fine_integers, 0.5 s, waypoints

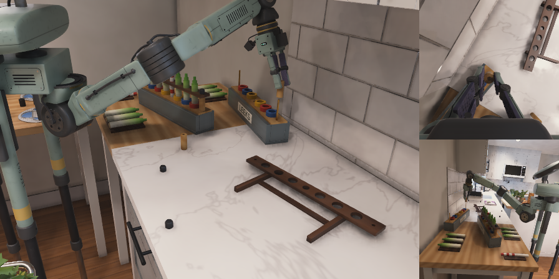R 856 40 201, 27 -21 -94, -60 -80 1, 18. Base. Camera 606 -991 512, 3 90 -44, 100 -3 1
85615,4025,20101,28306,-9448,4988,1836,0,0,0

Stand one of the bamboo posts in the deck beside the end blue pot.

85415,4032,19101,28296,-9444,4953,1274,-65,-16,1
